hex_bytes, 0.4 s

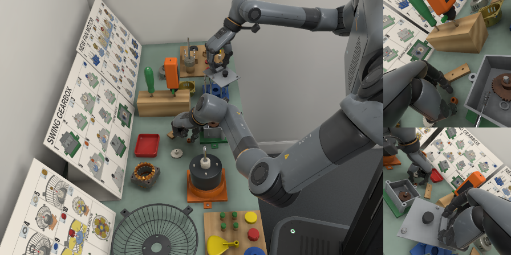R 53 770 1090, 2 100 -5, -93 0 -38, 12, tips 16 29 123, 26 70 125, 6 44 120, -14 43 57. L -66 905 881, -1 100 1, 83 1 -56, 9, tips 17 -29 123, 25 -64 125, 6 -44 74, -13 -41 66. Base. Camera 933, -4 70 71, 100 6 0

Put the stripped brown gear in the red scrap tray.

800800800800800800FFF80080080080080080080080080080080080083E80D56F800800800E87800800800800800800800800800800800800800800800
